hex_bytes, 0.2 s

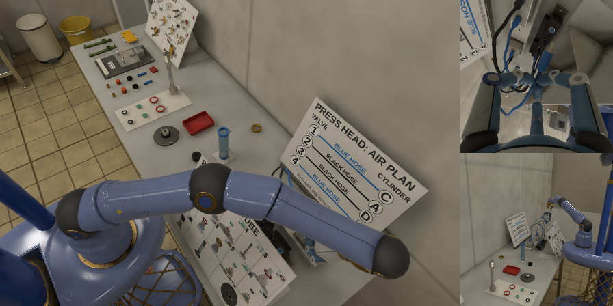R 199 731 274, -29 84 46, -87 -3 -49, 6, tips 0 -12 133, 9 6 133, -8 6 132. Base. Camera 982, 0 81 59, 100 0 0

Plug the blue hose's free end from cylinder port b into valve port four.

86187EA3A7226AC802FFF800800800800800800800800800800800800
